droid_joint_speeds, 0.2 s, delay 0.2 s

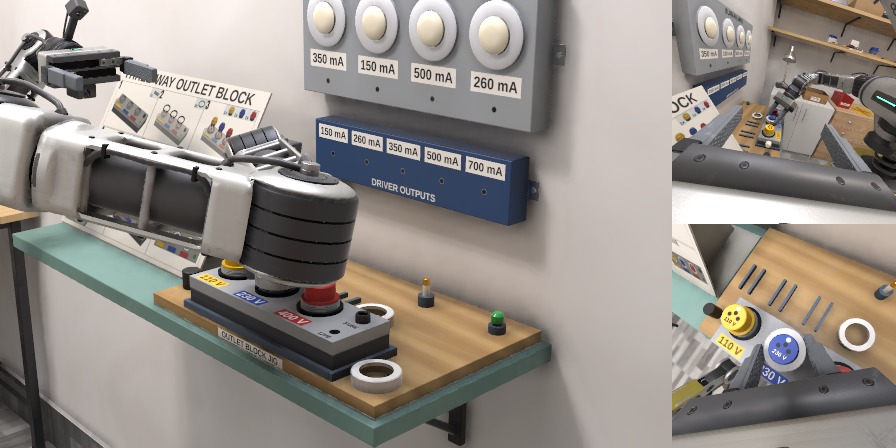R joints 72 61 -83 127 -116 56 24, 424 -131 90, 40 41 -82, 72 -69 0, 55. L joints 21 41 11 109 -54 85 -46, 385 207 293, 8 -99 -7, -100 -8 1, 110. Torso joints 369. Camera -226 -1053 506, 60 74 -30, 78 -63 0

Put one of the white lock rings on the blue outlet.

[-0.05, -0.59, -0.02, 0.07, -0.63, 1.23, 1.76, 0.59, 0.00, 0.00, 0.00, 0.00, 0.00, 0.00, 0.00, 0.00, 0.000]
